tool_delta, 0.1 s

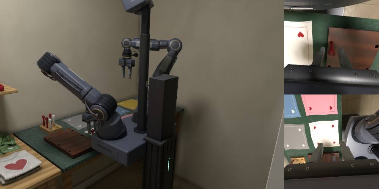R -97 277 1444, 0 100 0, 78 0 -63, 45. L -287 583 1211, 0 100 0, -62 1 -78, 36. Base. Camera 680, 1 27 96, 100 -4 0

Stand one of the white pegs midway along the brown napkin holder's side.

R500500500 L500500472499500500500 B500500500
